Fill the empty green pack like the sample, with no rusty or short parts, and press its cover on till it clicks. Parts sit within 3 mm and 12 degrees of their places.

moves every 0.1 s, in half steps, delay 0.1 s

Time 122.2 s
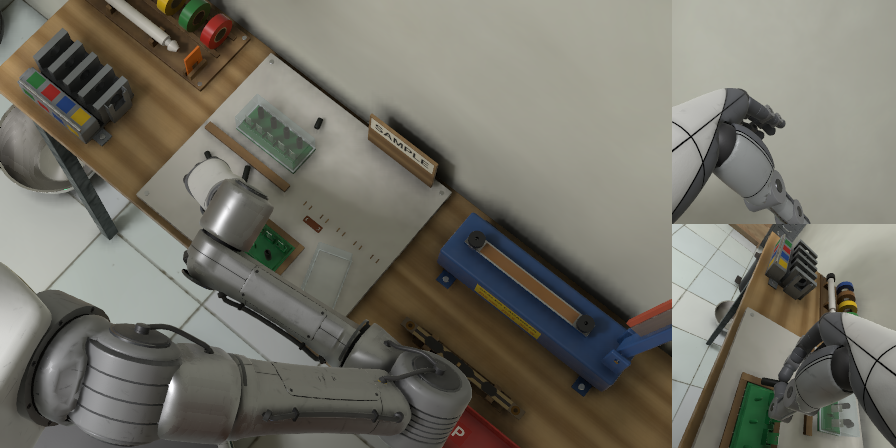C571 R460895394525597506447508584000t518542622i520560623m507548570r489546563e524843309 L421739422596528493483533407103t509510633i525388635m507387635r489387631e324781457

R518500472535518446500t500506498
R518502472535518446500
R517506474532516450500
R517512474530516451500
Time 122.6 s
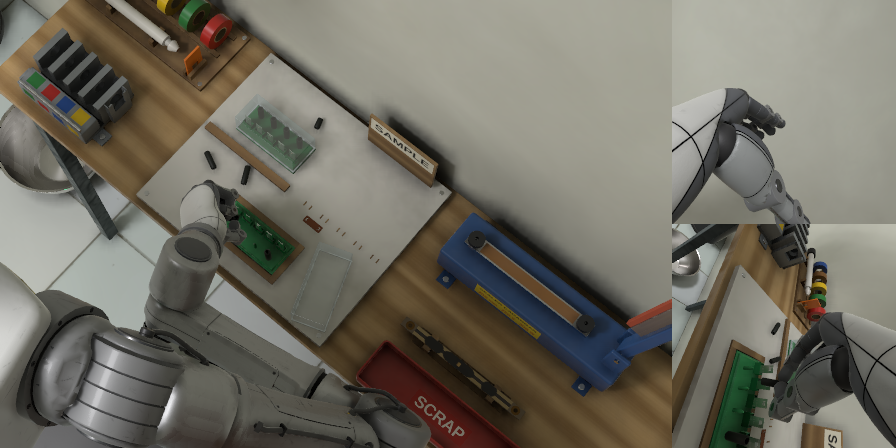C571 R466895389560577523461503592000t518542622i520560624m507548568r489546561e513856299 L421739421596528493483533407103t509510633i525388635m507387635r489387631e324781457

R517514476525514457500
R515516480520510464500
R514522484515508478500
R510524487508504487500
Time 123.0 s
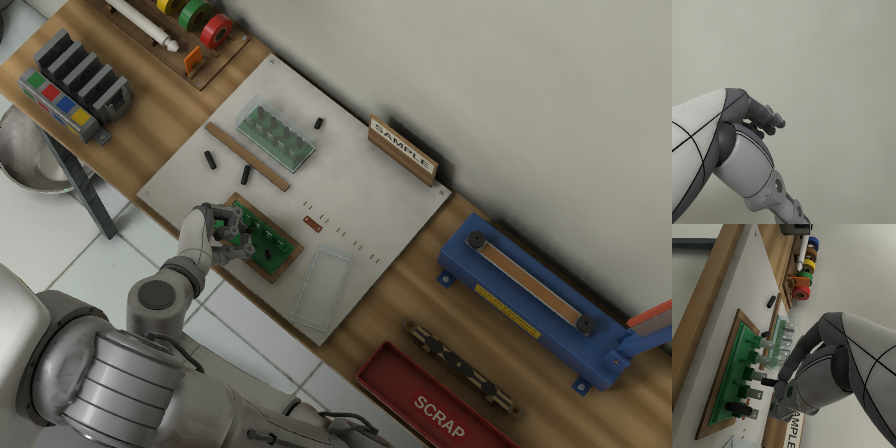C571 R470897385578556528469497595000t518542622i520560624m507548568r489546561e506861294 L421739422596528493483533407103t509510633i525388635m507387635r489387631e324781457

R505516493
R502506496500500498500t500504498i500497498
Rt500503499i500498499m500500502r500499501
Rt500503499m500500503r500499502
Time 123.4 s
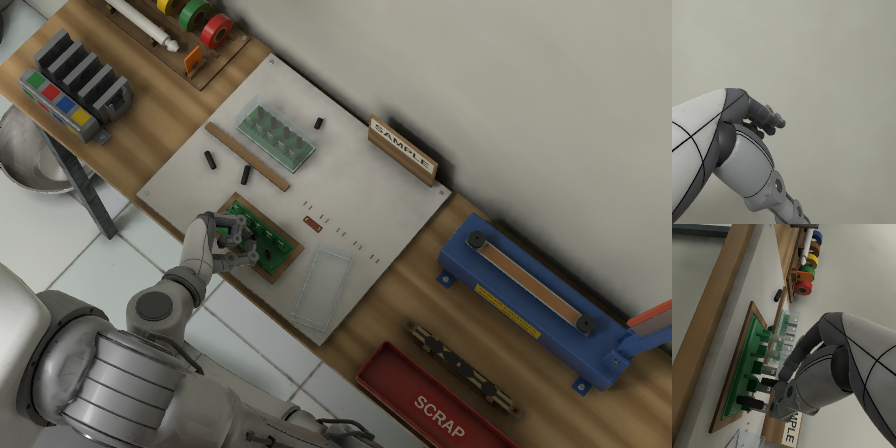C571 R471899384580553528469496595000t518542622i519560623m507548568r489546561e506861293 L421739422596528493483533407103t509510633i525388635m507387635r489387631e324781457

Rt500503499m500499504r500499503
R498500498504500500500t500503499
R498500498506500503500
R500502498508500503500
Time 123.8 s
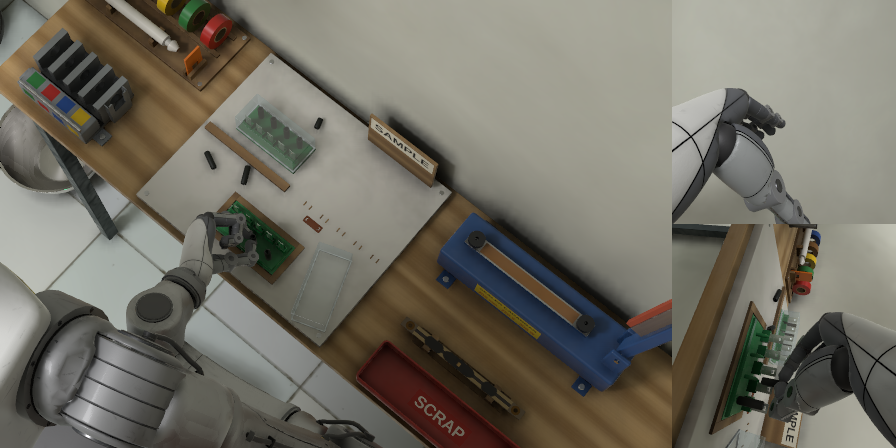C571 R471899384579553529469494595000t518542622i519561624m507547572r489545564e506861292 L421739422596528493483533407103t509510633i525388635m507387635r489387631e324781457

R502502498508500501500e506496503
R500504498
hold
R498502500
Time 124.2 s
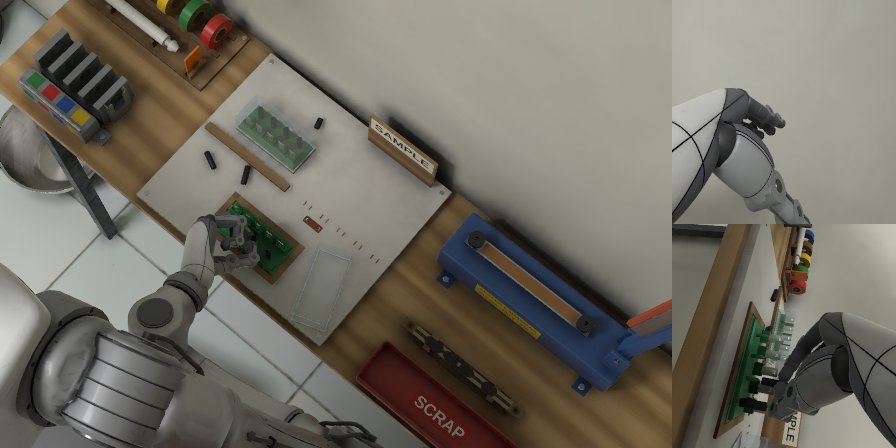C571 R471900384579553531469491595000t518542622i519561624m507547572r489545564e506861292 L421739422596528493483533407103t509510633i525388635m507387635r489387631e324781457

R498504498
R500504498
R500502498
R500502498
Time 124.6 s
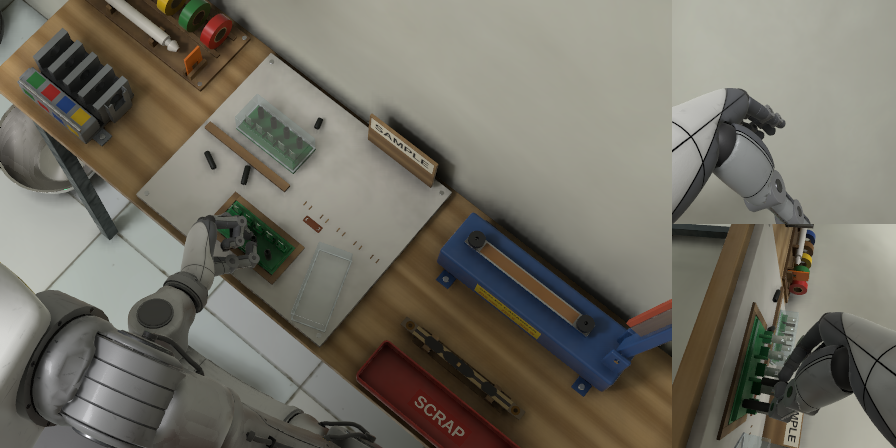C571 R471901384579553531469491595000t518542622i519561624m507547572r489545564e506861292 L421739422596528493483533407103t509510633i525388635m507387635r489387631e324781457

R498504498
hold
hold
hold
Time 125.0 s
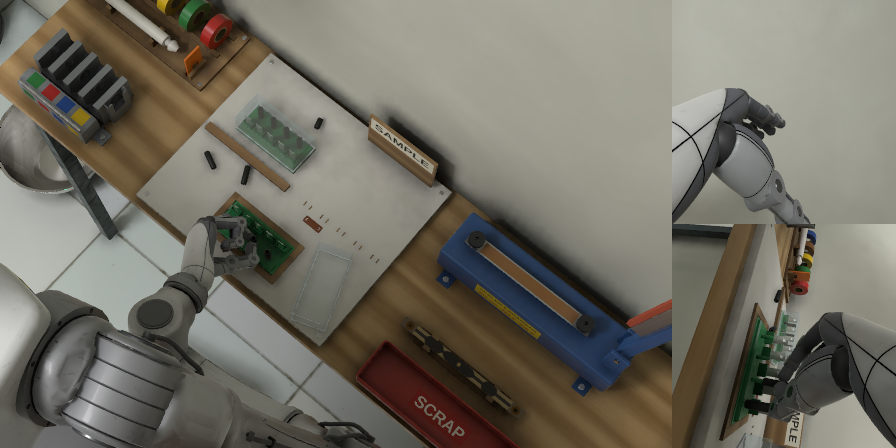C571 R471902384579553531469491595000t518542622i519561624m507547572r489545564e506861292 L421739422596528493483533407103t509510633i525388635m507387635r489387631e324781457

R500502498t500505498i501496498
R500504498t500505498i501495498m500501499r500500499
R500506498t500506498i501494498m500501498r500500498
R498508498t500507497i501493497m500501497r500501497
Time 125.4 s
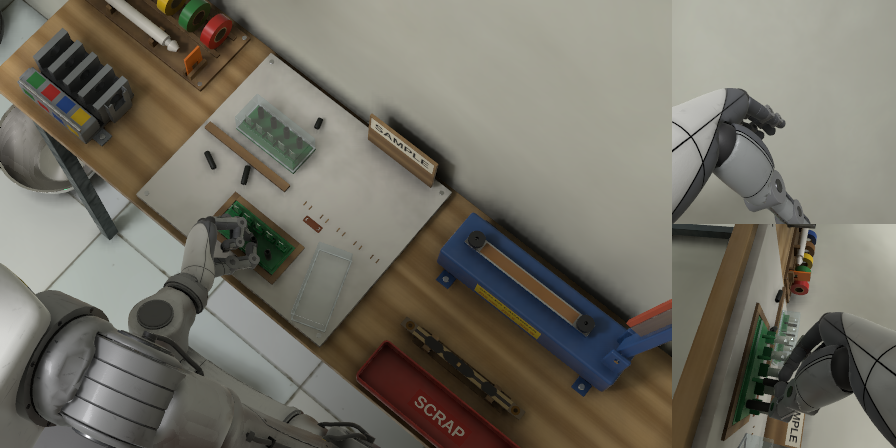C571 R471902384579552531469491595000t518543622i520560624m507548571r489545563e506861292 L421739422596528493483533407103t509510633i525388635m507387635r489387631e324781457

Rt500508497i501492496
Rt500509496i501491495m500500498
Rt500510496i501490495r500501499
R500500498t501512495
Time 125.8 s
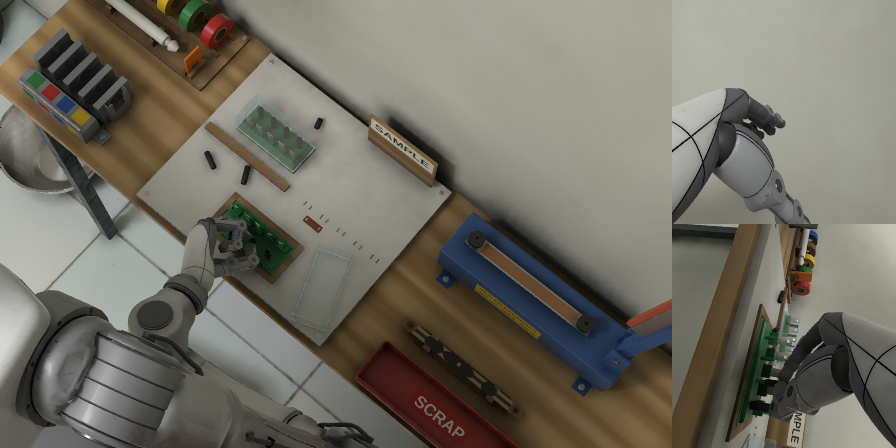C571 R471903384579553531469491595000t518543622i519560623m507548569r489546561e505861292 L421739422596528493483533407103t509510633i525388635m507387635r489387631e324781457

Rt500512495i502490495m500501499
Rt500512495
Rt500511495i502490495
Rt500507497i501494497
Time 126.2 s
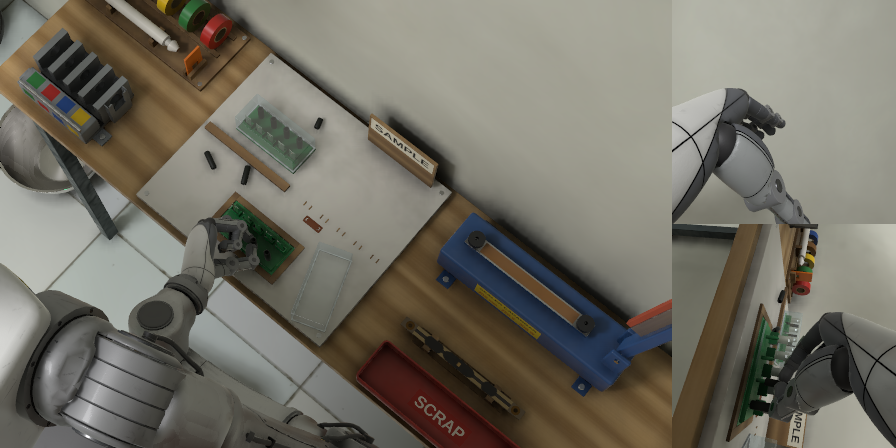C571 R471903384579553531469491595000t518542623i519560624m507549568r489547561e505861292 L421739422596528493483533407103t509510633i525388635m507387635r489387631e324781457

Rt500508497i501493497m500499501r500499500
R500500498t500513494i502489494
R500504498t501514493i503487493
R500510498t501515493i503486492
R498516496t501519491i503483490m500501499
R500518496t502522489i502480487
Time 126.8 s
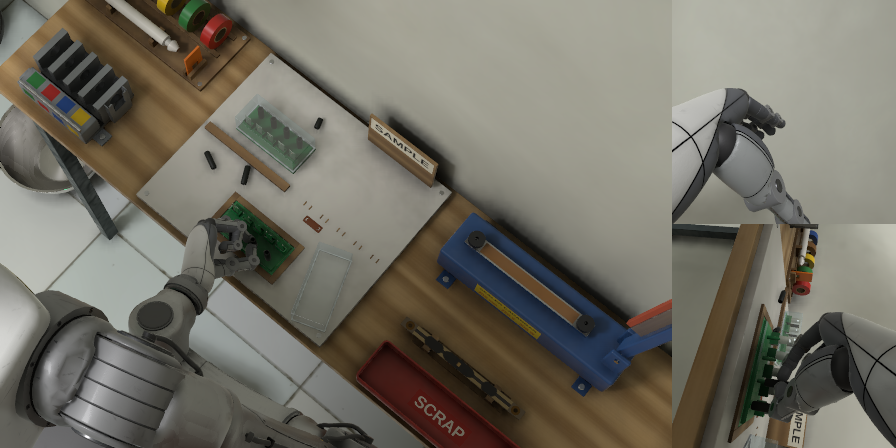C571 R471904384579552531469490595000t518542622i521560624m507548568r489546561e505861292 L421739421596528493483533407103t509510633i525388635m507387635r489387631e324781457

R500520496t502524487i503477485
R500522496t503527485i504475483
R500522496t503530483i505473481r500501500
R498518496t503530483
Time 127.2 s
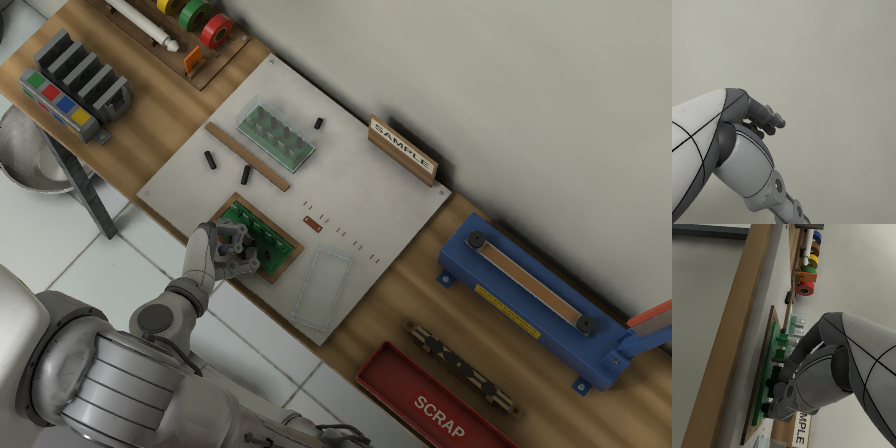C571 R471907384579552531469490595000t518542622i519560624m507549568r489546561e504862292 L421739422596528493483533407103t509510633i525388635m507387635r489387631e324781457

R498518496t504530483i506473480
R500518496498500502500t504530483
Rt504530483
Rt504530483
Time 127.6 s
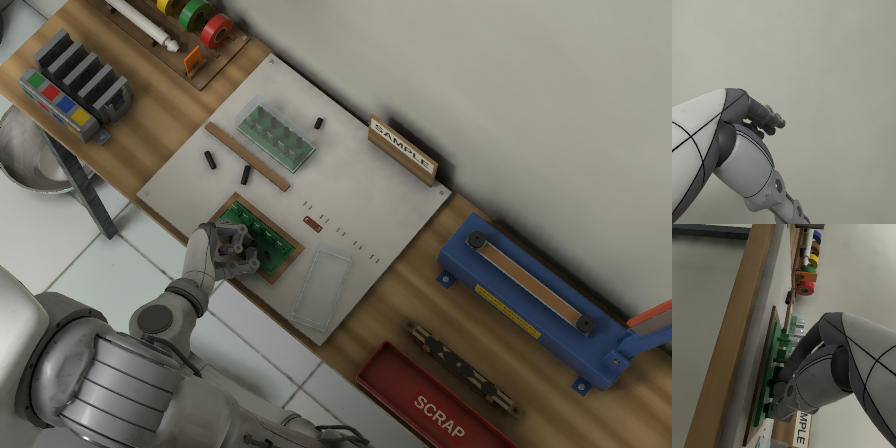C571 R471907384579552531469490595000t518542622i519560624m507549568r489547561e504862292 L421739421596528493483533407103t509510633i525388635m507387635r489387631e324781457

R501516494t504530483
R500512496t502519491i504482489
R500504498t500503499i500497499
R502498498t500499500i500501500e505496507
R502498498
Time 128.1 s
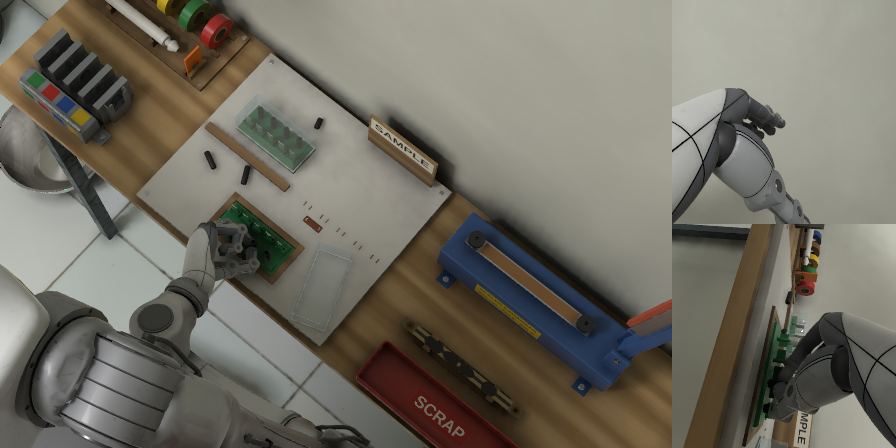C571 R471907384579553531469490595000t518542623i519561624m507549568r489547561e505862292 L421739422596528493483533407103t509510633i525388635m507387635r489387631e324781457

R500498498t500498500i500502500
R496496498
R495494495t500497500i500503500
R493488495t499494500i499506500m500499502r500499502
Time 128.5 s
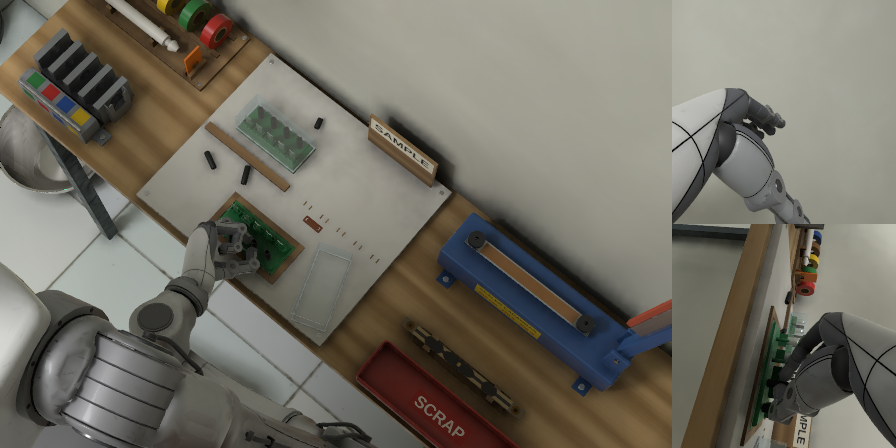C571 R470906384579553531469491595000t518540623i519563624m507549568r489547561e505862292 L421739421596528493483533407103t509510633i525388635m507387635r489387631e324781457

R488480499502502502500t500497500i500502500m500499506r500498505
R483470508503504506500t499496500i499504500r500499506
R482464516506510515500i500502500m499500506r500499506
R483468526512522532500m499500506r500499505
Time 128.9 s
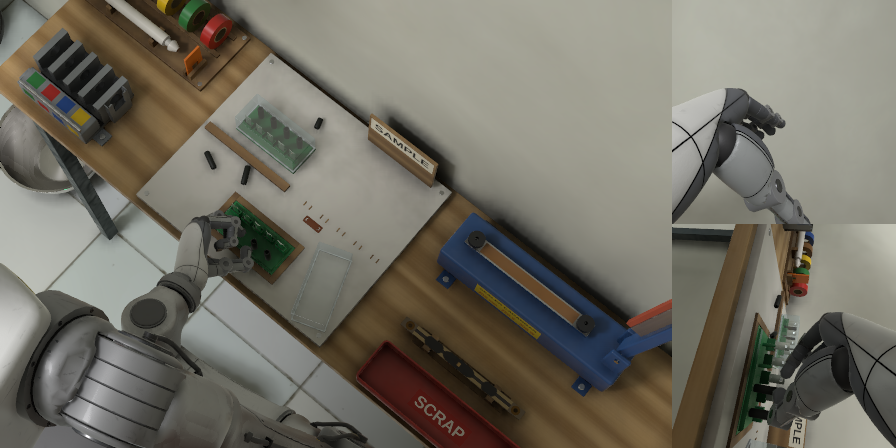C571 R467901386577557529473487595007t517535623i518568624m507548574r489545567e502864293 L421739422596528493483533407103t509510633i525388635m507387635r489387631e324781457

R484476530517530544500m499499506r500498504e464526512
R486482531518532549500m500500502e464524512
R490486529520534551500m500500502e461524505
R493490527520536551500r500500501e458524501
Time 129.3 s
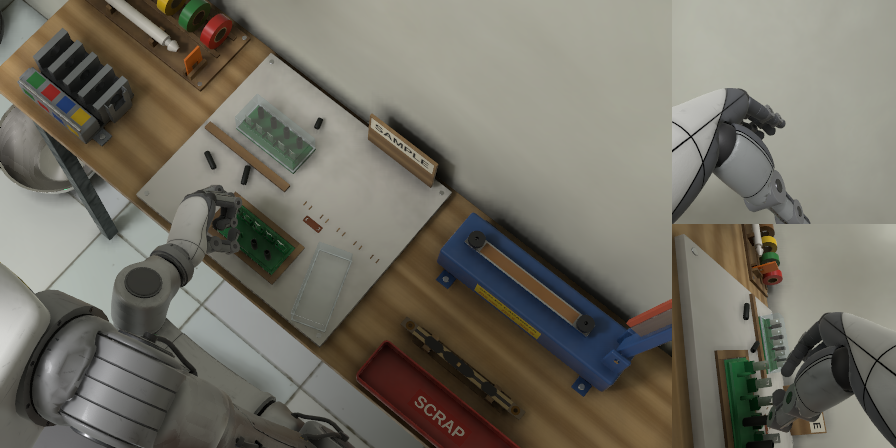C571 R464898392559578522505470595008t517534623i519569624m507547578r489543571e494869295 L421739422596528493483533407103t509510633i525388635m507387635r489387631e324781457

R493492525520534551500e458524499
R495494526520534551500e458522497
R495498524520534551500e454522496
R495498526520534549500e452520496
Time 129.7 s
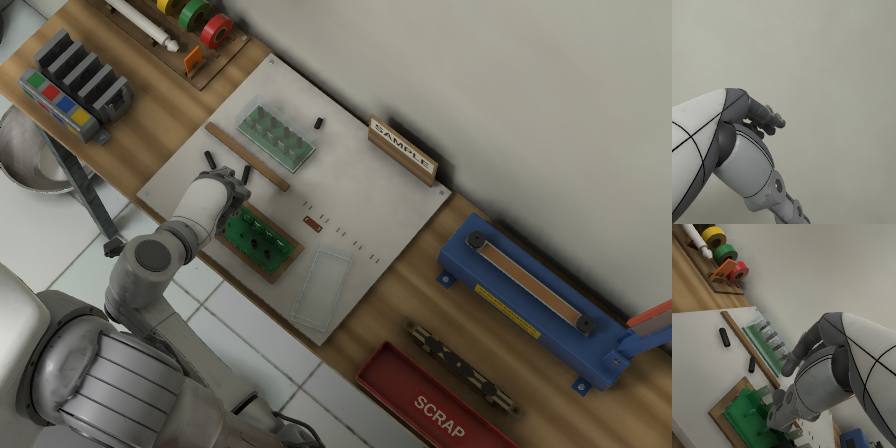C571 R462897398530593522542466584007t517534623i519569624m507547580r489544571e484874294 L421739422596528493483533407103t509510633i525388635m507387635r489387631e324781457

R495500524520534549500e452518496
R495502524520534551500e450516496
R495504524520536551500e448518498
R493506525520534549500e446516499
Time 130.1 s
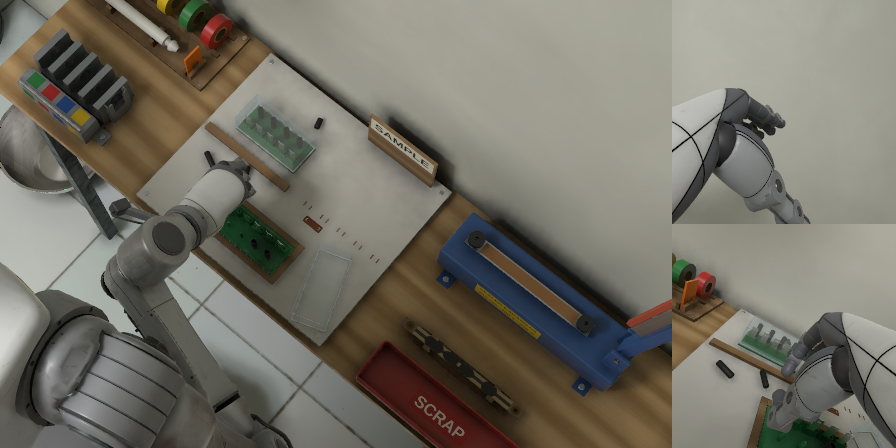C571 R459898405501595532573477565008t517534623i519569624m507547580r489544571e474878293 L421739422596528493483533407103t509510633i525388635m507387635r489387631e324781457

R493510525519532545500e448514500
R493510525517528540500
R491512523514522534500
R491518525509516523500
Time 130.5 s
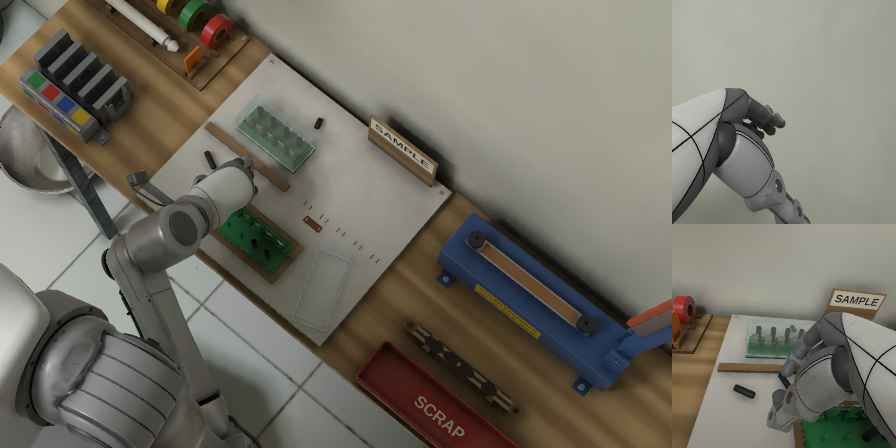C571 R457900411480587545589496546008t517534623i519569624m507547580r489544571e463881293 L421739422596528493483533407103t509510633i525388635m507387635r489387631e324781457

R491518521505510513500
R495510509
hold
hold
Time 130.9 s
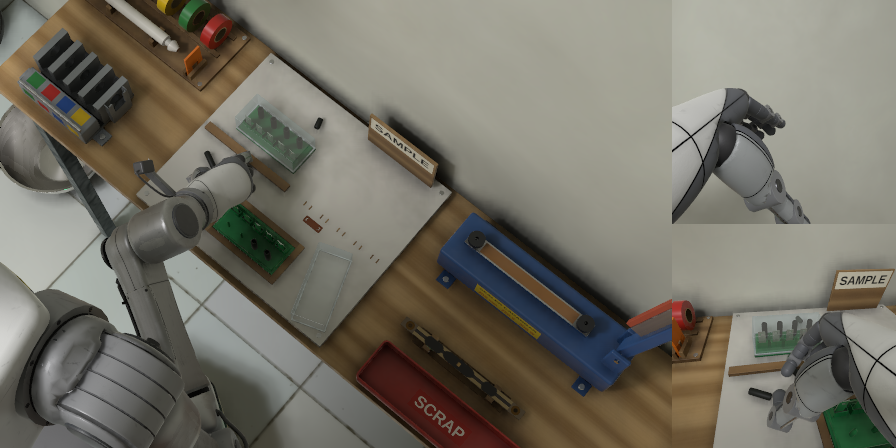C571 R456903414478585548591500542008t517534623i519569624m507547580r489544571e459881295 L421739422596528493483533407103t509510633i525388635m507387635r489387631e324781457

hold
R500500498
R500504502
R495516511
R492526519
R492532519e500502518
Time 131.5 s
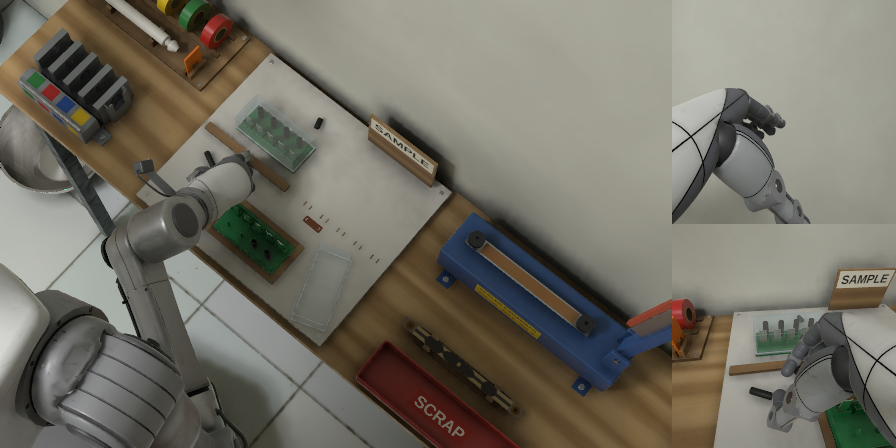C571 R455906416478585548591500542008t517534623i519569624m507547580r489544571e458882297 L421739422596528493483533407103t509510633i525388635m507387635r489387631e324781457

R492530515502500500500
R495524507
R498516502
hold
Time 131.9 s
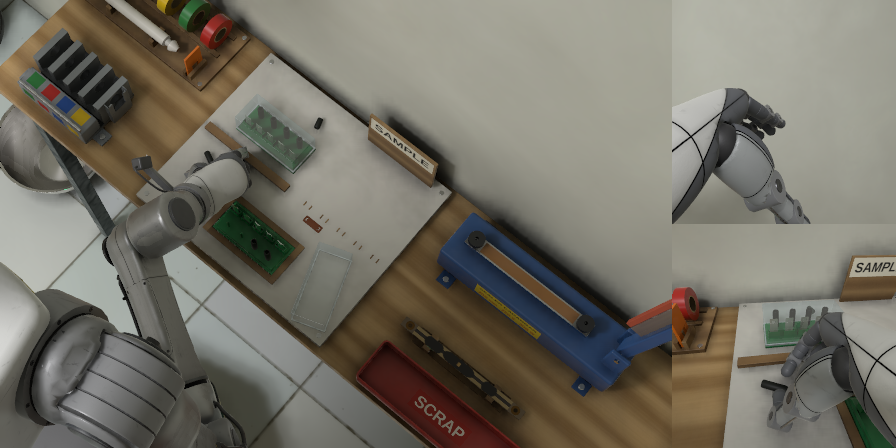C571 R454912420478585548591500542008t517534623i519569624m507547580r489544571e458882298 L421739422596528493483533407103t509510633i525388635m507387635r489387631e324781457

hold
Rt500502500
Rt501505500i500496500
Rt501506500i500495500
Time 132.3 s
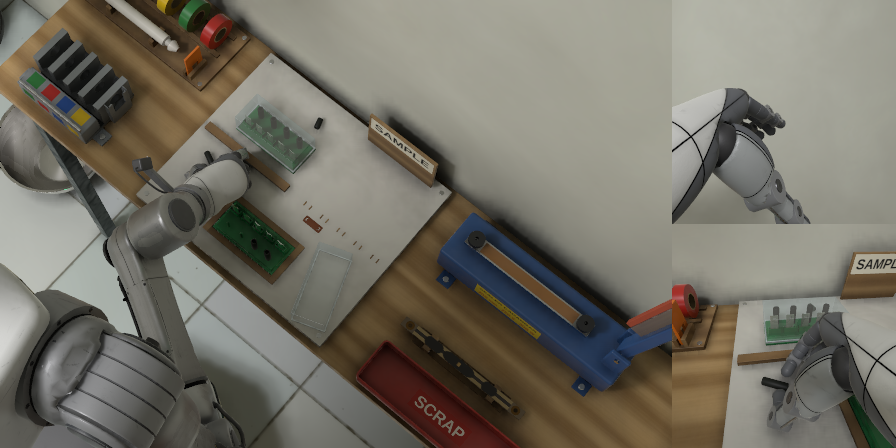C571 R454912420478585548591500542007t517535623i519569624m507547580r489544571e458882298 L421739422596528493483533407103t509510633i525388635m507387635r489387631e324781457

Rt501506500i500495500
Rt501506500i500495500
Rt501506500i501495500
Rt501502500i501495500
